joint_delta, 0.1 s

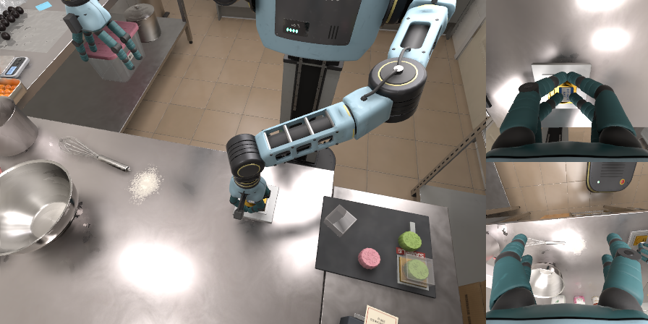R joints 19 116 -5 105 118 -97 -78, 360 -447 1168, 0 0 -100, 0 100 0, 112, tips 19 -66 131, 19 66 131, -19 66 131, -19 -66 131. L joints 86 -4 -102 55 -87 77 -27, 523 -51 905, 1 0 -100, 7 -100 0, 0, tips 19 7 130, 19 -7 130, -19 -14 130, -19 11 130. Torso joints 728. Base. Camera 788 69 1574, -48 -22 -85, -32 95 -7

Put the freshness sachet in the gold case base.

R499499499499499501499500 L504531499556499498530500t500499499i500503498m500502499r500498500 B500500500
